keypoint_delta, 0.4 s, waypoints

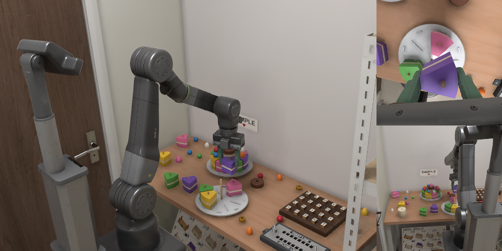R 102 827 1458, 0 100 0, 89 0 -46, 53. Base. Camera 999, -3 41 91, 100 7 0

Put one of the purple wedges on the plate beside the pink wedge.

R522541478505501481498500520 B500500500
